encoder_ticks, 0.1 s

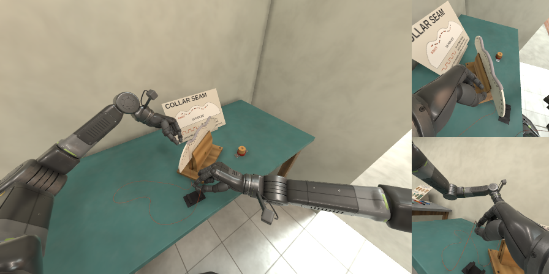R joints 85 32 -109 110 51 22 41, 353 116 172, -21 81 -55, 28 59 76, 0, tips 15 40 124, 16 54 126, 6 43 71, -10 40 63, -21 40 57. L joints 63 56 -43 90 96 -76 31, 517 245 191, -32 -56 -76, -95 19 26, 0, tips 15 -36 124, 16 -58 125, 6 -44 74, -10 -40 66, -22 -39 60. Torso joints 241. Base. Head 14 35. Camera 122 23 579, 74 20 -65, 25 -97 -2
3015,2414,811,3297,2633,2293,2512,0,15,40,124,16,54,126,6,43,71,-10,40,63,-21,40,57,2768,2686,1554,3076,3135,1186,2404,0,15,-36,124,16,-58,125,6,-44,74,-10,-40,66,-22,-39,60,241,0,0,2048,2210,2451

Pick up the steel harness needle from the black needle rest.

3007,2427,818,3301,2648,2301,2526,0,16,45,123,17,49,124,6,43,72,-10,40,63,-21,40,57,2768,2686,1554,3076,3135,1186,2404,0,15,-35,125,16,-58,126,6,-44,74,-10,-40,67,-21,-39,60,241,0,0,2048,2210,2451
